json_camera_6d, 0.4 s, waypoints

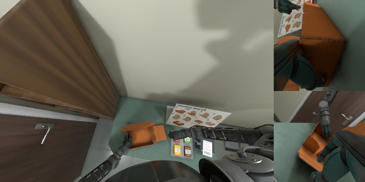R 301 384 795, -29 31 91, -93 12 -34, 13, tips 15 27 124, 15 67 126, 6 43 74, -10 40 66. L -87 430 860, -6 -50 87, -97 22 6, 6, tips 15 -37 124, 21 -56 124, 4 -58 125, -12 -60 122. Base. Head -12 69. Camera 1809, 0 -36 -93
{"right": {"position": [0.301, 0.384, 0.795], "rotation": [0.209, 0.944, -0.254, -0.935, 0.117, -0.335], "gripper": 0.013, "thumb": [0.015, 0.027, 0.124], "index": [0.015, 0.067, 0.126], "middle": [0.006, 0.043, 0.074], "ring": [-0.010, 0.040, 0.066]}, "left": {"position": [-0.087, 0.430, 0.860], "rotation": [0.220, 0.839, 0.497, -0.974, 0.220, 0.060], "gripper": 0.006, "thumb": [0.015, -0.037, 0.124], "index": [0.021, -0.056, 0.124], "middle": [0.004, -0.058, 0.125], "ring": [-0.012, -0.060, 0.122]}, "base": [0.000, 0.000, 0.000], "head": [-0.211, 1.201]}

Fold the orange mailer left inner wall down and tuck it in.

{"right": {"position": [0.304, 0.344, 0.793], "rotation": [0.112, 0.974, -0.195, -0.919, 0.027, -0.393], "gripper": 0.013, "thumb": [0.015, 0.027, 0.124], "index": [0.015, 0.066, 0.125], "middle": [0.006, 0.043, 0.074], "ring": [-0.010, 0.040, 0.066]}, "left": {"position": [-0.089, 0.431, 0.864], "rotation": [0.210, 0.822, 0.529, -0.975, 0.215, 0.054], "gripper": 0.000, "thumb": [0.013, -0.050, 0.119], "index": [0.021, -0.052, 0.122], "middle": [0.005, -0.054, 0.123], "ring": [-0.012, -0.057, 0.121]}, "base": [0.000, 0.000, 0.000], "head": [-0.211, 1.201]}
